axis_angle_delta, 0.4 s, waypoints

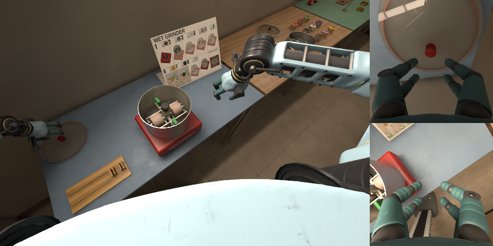R 448 -236 255, 30 0 -95, -16 -99 -5, 34, tips 18 -25 131, 19 25 131, -19 25 131, -19 -25 131. L 512 551 77, 37 7 -93, -20 98 0, 50, tips 18 33 131, 19 -33 131, -19 -33 131, -19 33 131. Base. Camera 118 -11 677, 48 -9 -88, -19 -98 0

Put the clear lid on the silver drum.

right position: 0.0 0.0 0.0; rotation: 0.64 0.18 0.75 0.6; gripper: 3.5; thumb: 0.0 0.1 0.0; index: 0.0 0.0 0.0; middle: 0.0 0.0 0.0; ring: 0.0 0.0 0.0
left position: 0.2 0.0 -3.4; rotation: 0.13 0.18 -0.97 0.1; gripper: 3.7; thumb: 0.0 -0.6 0.0; index: 0.0 0.5 0.0; middle: 0.0 0.5 0.0; ring: 0.0 -0.5 0.0
base: 0.0 0.0 0.0
